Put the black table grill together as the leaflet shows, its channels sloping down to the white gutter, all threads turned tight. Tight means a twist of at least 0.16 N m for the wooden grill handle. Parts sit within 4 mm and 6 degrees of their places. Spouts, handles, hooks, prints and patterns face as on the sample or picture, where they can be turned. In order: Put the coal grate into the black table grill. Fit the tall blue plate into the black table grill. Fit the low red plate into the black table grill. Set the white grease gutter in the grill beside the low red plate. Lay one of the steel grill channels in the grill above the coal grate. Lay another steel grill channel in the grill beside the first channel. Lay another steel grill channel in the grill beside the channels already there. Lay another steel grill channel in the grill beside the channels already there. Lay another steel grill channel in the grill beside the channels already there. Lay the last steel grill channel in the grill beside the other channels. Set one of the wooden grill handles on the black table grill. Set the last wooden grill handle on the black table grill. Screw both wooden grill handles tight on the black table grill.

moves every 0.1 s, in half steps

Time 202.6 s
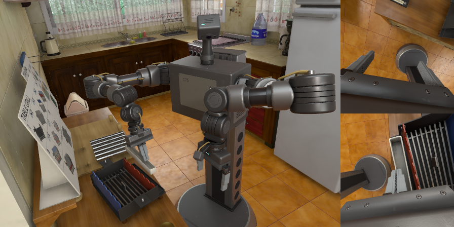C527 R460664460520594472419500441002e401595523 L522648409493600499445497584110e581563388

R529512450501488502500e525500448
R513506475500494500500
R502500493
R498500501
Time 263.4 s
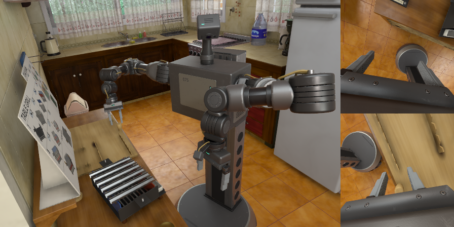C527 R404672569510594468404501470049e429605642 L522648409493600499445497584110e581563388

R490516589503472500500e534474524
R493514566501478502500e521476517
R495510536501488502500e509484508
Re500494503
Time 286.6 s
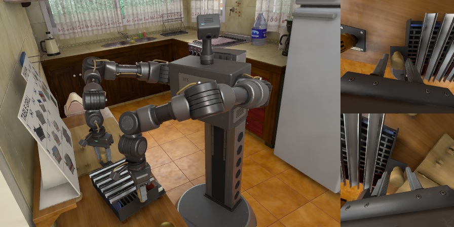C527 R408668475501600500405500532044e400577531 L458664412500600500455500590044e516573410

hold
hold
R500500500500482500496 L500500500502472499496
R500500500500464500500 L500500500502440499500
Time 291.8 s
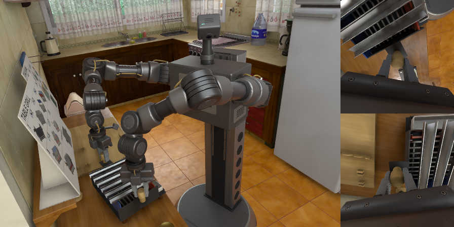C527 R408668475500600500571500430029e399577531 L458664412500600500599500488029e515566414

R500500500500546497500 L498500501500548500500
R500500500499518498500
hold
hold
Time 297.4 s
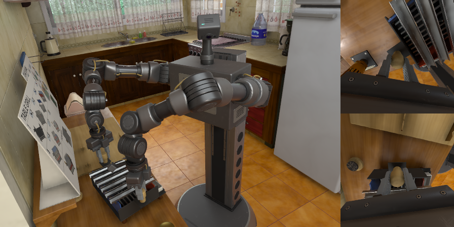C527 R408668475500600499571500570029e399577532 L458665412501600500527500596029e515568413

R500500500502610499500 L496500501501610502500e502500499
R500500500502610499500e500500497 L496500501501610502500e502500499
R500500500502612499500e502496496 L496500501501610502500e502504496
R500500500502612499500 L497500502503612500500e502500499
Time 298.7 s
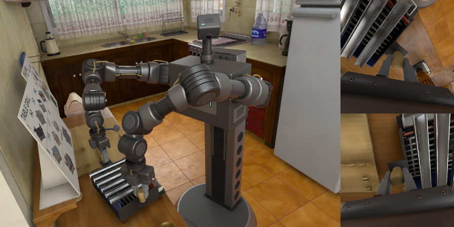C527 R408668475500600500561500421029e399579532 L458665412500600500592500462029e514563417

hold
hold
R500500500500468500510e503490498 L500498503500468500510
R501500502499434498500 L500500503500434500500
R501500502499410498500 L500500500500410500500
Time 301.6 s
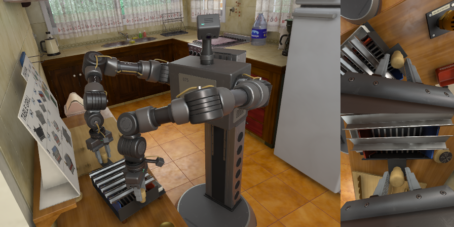C527 R408668475500600500445500417039e402570530 L458665412500600500492500400039e516576409

R500500500499392498500 L502500499500392500500
R500500500500402500500 L500500500500402500500e504510495
R500498500500426500486 L500500500500426500486
R500498500500484500500 L500500500500484500500e498494504
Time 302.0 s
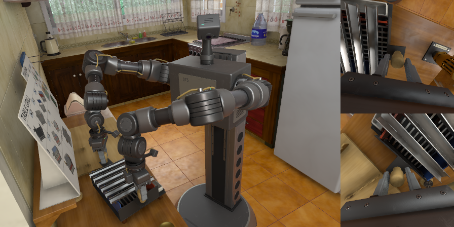C527 R408668475500600500511500401039e404568529 L458664412500600500557500418039e516578408

R501500502500546500500 L501500502500546500500
R501502502500586500500 L501500502500586500500
R500502500500602500500 L500500500500602500500
R500502500500610500500 L500500500500610500500e494474515
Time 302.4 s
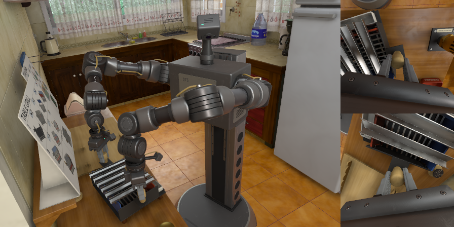C527 R408668475500600500462500408029e402571530 L458665412500600500510500401029e516574409

R500502500500612500500 L500500500500612500500
R500502500502612499500 L500500500500612500500
R500502500502610499500 L502500499500610500500
R500502500502610499500 L502500499500610500500
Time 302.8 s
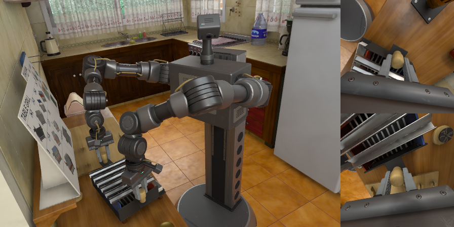C527 R408668475500600500407500464029e400575531 L458665413500600500435500424029e515569412

R500502500502612499500e496514501 L500500497500610500500e500496503
R500502500502612499500 L500500497500610500500
R500502500502610499500e500500497 L499500498500610500500e498500501
R500502500502612499500 L499500498500612500500e499504498
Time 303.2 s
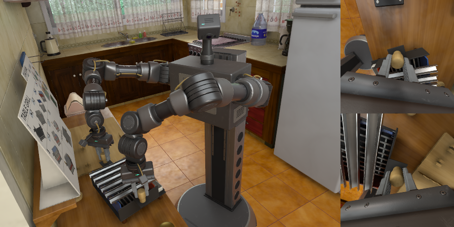C527 R408668475500600499410500543029e399577532 L458665413500600500400500495029e515568413

R500502500502612499500 L499500498500610500500e500502500
R500502500502612499500e503496498 L498500497500610500500e498500501
R500502500502610499500 L498500497500610500500e500500500
R500502500502610499500 L498500497500612500500e498500501
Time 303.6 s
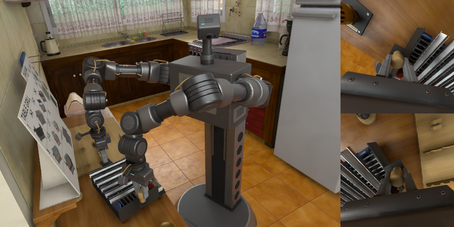C527 R408668475500600500469500595029e399577531 L458665413501600500427500568029e515568413

R500502500502612499500e502498499 L496500498500612500500e498500501
R500502500502610499500 L496500498500610500500e500502500
R500502500502610499500 L496500498501610502500
R500502500502612499500e502498496 L497500500501612502500e502498499
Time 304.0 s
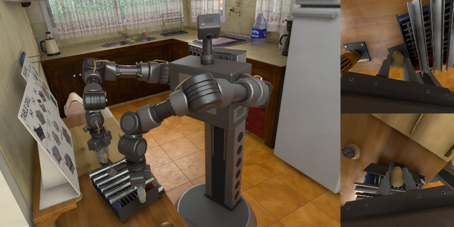C527 R408668475500600499548500588029e399578532 L458665412501600500500500600029e515568413

R500502500502610499500 L496500501501610502500e502504496
R500502500502610499500e500500497 L496500501501610502500e502502499
R500502500502610499500e502496496 L496500501501610502500e500500500
R500502500502612499500 L496500501501612502500e502500499
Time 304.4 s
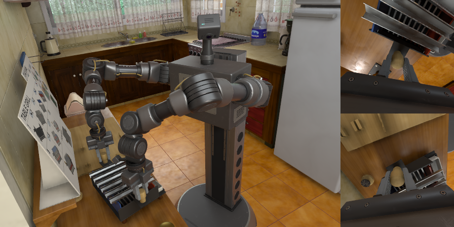C527 R408668475500600499596500526029e399577532 L458665412501600499572500570029e515568413

R500502500502612499500e499506498 L497500502503612500500e500498503
R500502500502612499500e502496499 L497500502503612500500
R500502500502610499500 L497500502502610499500
R500502500500598497500 L497500502500598500500
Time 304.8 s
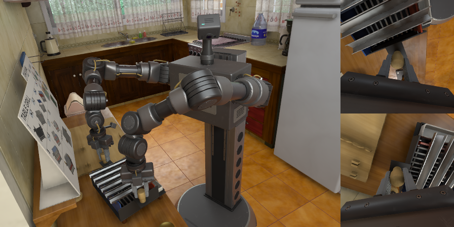C527 R408668475500600500586500449029e399577531 L458665412500600500600500497029e515566415

R500502500500580497500e497510502 L498500501500582500500
R500502500502548499500 L498500501500550500500
hold
hold
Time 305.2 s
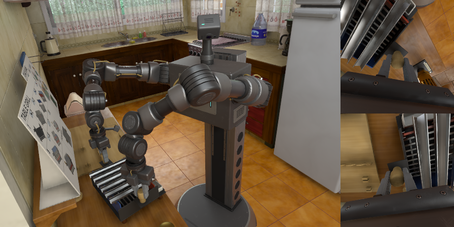C527 R408668475500600500560500420029e399578531 L458665412500600500591500459029e514563417

R500500500499500498500
hold
hold
R500502500500468500510 L500500503500468500510
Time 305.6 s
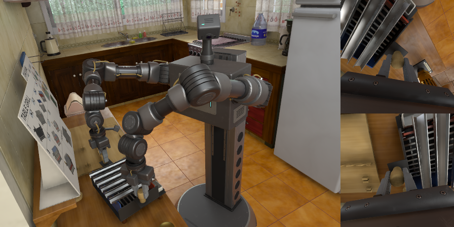C527 R408668475500600500560500420029e399579532 L458665412500600500591500459029e514563417

R500502500499434498500 L500500503500434500500
R500502500499408498500 L498500501500408500500
R500500500499396498500e506482495 L499500498500396500500
R500498500500390500500 L502500499500390500500
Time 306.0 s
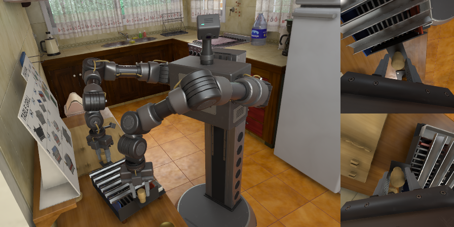C527 R408669475501600500595499468039e400576531 L458665413500600500598500518039e515567414

R502498499498390501500 L502498499500390500500
R503500500497390500500e508480497 L503500500500390500500
R500500503500390500500 L500500500500390500500
R498498501500390500500 L500500500500390500500
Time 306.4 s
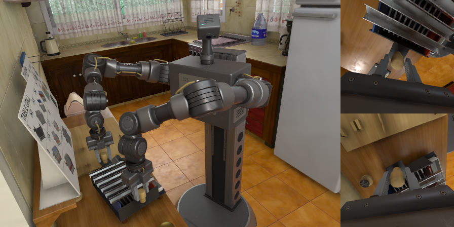C527 R408669475501600500589499546039e401572530 L458665412500600500556500583039e516572410

R500500500500388500500 L500500500500388500500
R502498499499390498500e502496499 L500500500500390500500
R500500500499390498500 L500500500499392498500e499508498
R500500500497388500500 L500500500499390498500e498496504
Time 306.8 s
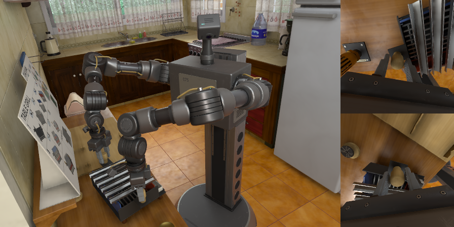C527 R408668475501600500527499596039e402570530 L458665412500600500478500597039e516577408

R500500500498390501500e498502501 L498500501500390500500e500498503
R500498500498390501500 L501500502500390500500e500500500
R500500500500388500500e498504501 L502500499500388500500
R500500500500388500500 L502500499500390500500e500498500
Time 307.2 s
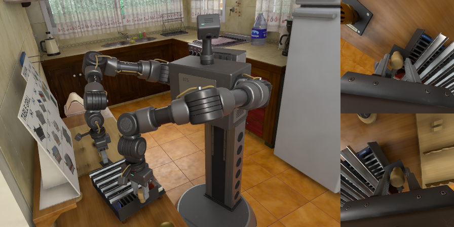C527 R408668475500600500449500586039e402570529 L458665412500600500414500551039e516577408

R500500500500390500500e500500500 L500500500500390500500
R500498500499388498500e495506504 L500498503499388498500e498496504
R501500502499390498500 L501500502499390498500e500496503
R500500500499390498500e498500501 L500498500500390500500e500498500
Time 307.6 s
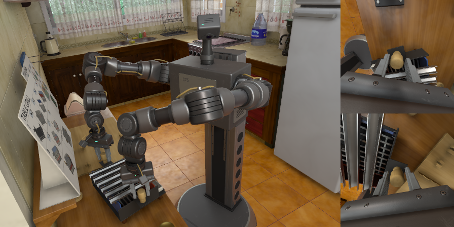C527 R408668475501600500403501523039e402570530 L458665413501600500404501474039e516576409

R500500500498390501500 L502500499500388500500e500498500
R500500500498390501500e502496499 L502500499500390500500e500500500
R502500499500388500500e498506501 L500500500500390500500e498500501
R500500500499388498500 L500500500500388500500e498498501
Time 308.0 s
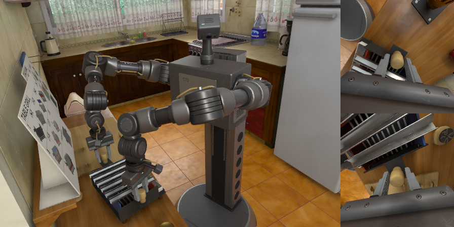C527 R408668475500600500416500445039e402570529 L458665412500600500452500412039e516576408

R500500500499388498500e498504501 L500500500499388498500e498500501
R500498500500390500500 L501498502500390500500e498498501
R501500502500392500500e502498499 L501500502500392500500
R502498499500402500500 L500498500500402500500
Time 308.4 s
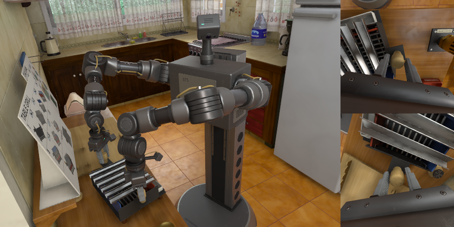C527 R408668475501600500481500402039e403570529 L458665412500600500530500405039e516577408

R500500500500424500486 L500500500500424500486
R500500500500482500500 L500500500500484500500
R500500500500546500500 L500502500500546500500e499484506
R500500500500586500500 L500500500500586500500
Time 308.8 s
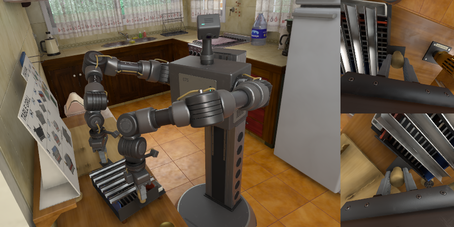C527 R408668475500600501497501400029e403570529 L458665412500600500545500411029e516577408

R500500500500604500500 L500500500500604500500
R500500500500610500500 L500500500500610500500
R500500500500612500500e494514505 L500500500500612500500e498472514
R500500500500610500500 L500500500500610500500
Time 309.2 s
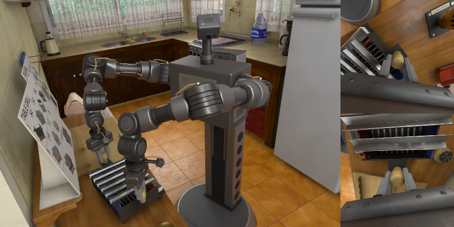C527 R408669475501600500428501430029e401573531 L458665413500600500470500405029e516572410

R500500500501612502500 L500500500500612500500
R500500500503612500500 L500500500500612500500
R500500500503612500500 L499500498500612500500e498490507
R500500500500612500500e497510502 L499500498500610500500e498498501
